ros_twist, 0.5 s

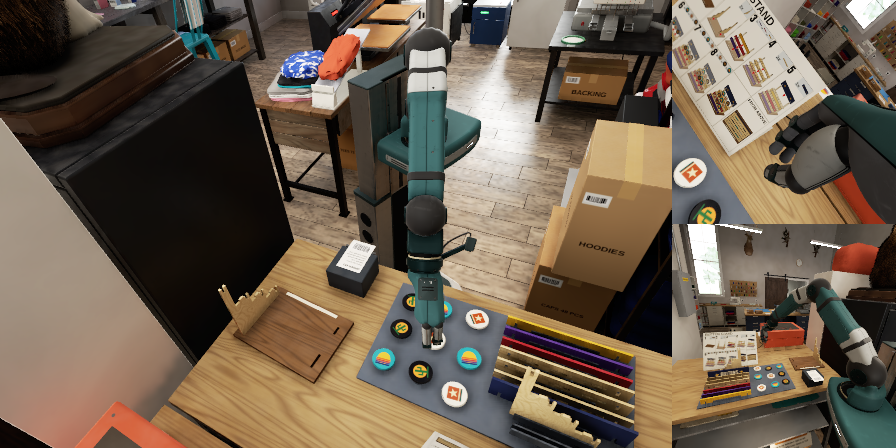R 515 -490 1135, 2 -1 -100, 66 -75 2, 11, tips 15 34 124, 24 59 125, 6 60 125. Base. Camera 782 -832 1845, -62 39 -68, 63 77 -13

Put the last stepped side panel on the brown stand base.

twist: {linear: {x: 0.189, y: 0.099, z: 0.004}, angular: {x: 0.29, y: -0.47, z: -0.37}}
gripper: {position: 0.011}
thumb: {thumb_x: 0.000, thumb_y: 0.000, thumb_z: 0.000}
index: {index_x: 0.000, index_y: 0.000, index_z: 0.000}
middle: {middle_x: 0.000, middle_y: 0.000, middle_z: 0.000}
cmd_vel: {linear: {x: 0.000, y: 0.000}, angular: {z: 0.000}}
